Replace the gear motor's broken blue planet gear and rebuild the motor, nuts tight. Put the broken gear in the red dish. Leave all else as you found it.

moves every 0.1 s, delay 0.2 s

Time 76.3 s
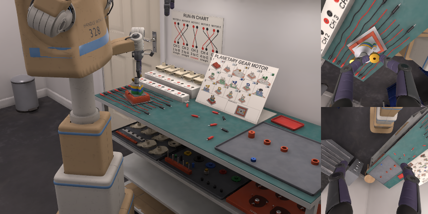C523 R505543548500600500513500599126t500426646i500574647e448484535 L465660731500600501493500400020t500519645i500482646e420614691

hold
hold
L499497500e503502497
L500496501e507504492
L501495501e511505487
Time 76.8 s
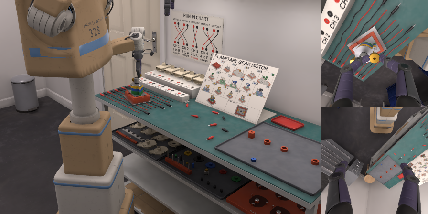C523 R505543548500600500513500599126t500426646i500574647e448484535 L465660731500600500493500400020t500519645i500482646e420614690

L501496501e514506483
L500497501e516507480
L498498499e517506480
L497500498e515505481
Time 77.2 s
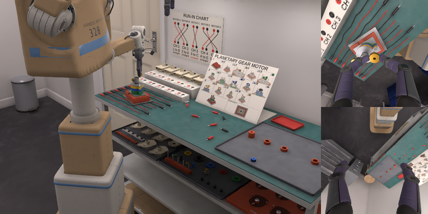C523 R505543548500600500513500599126t500426646i500574647e448484535 L466659732500600500493500400020t500519645i500482646e423616685

L497501497t500486495i500521492e514503483
L497501496e511502487
Le506501493
L498499498
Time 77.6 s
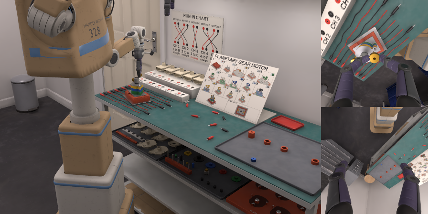C523 R505543548500600500513500599126t500426646i500574647e448484535 L466660731500600500493500400020t500519645i500482646e430618677

Lt500487495i500519492
Lt500488496i500518493
Li500517493
L500499498
L504501493t500489496i500516494
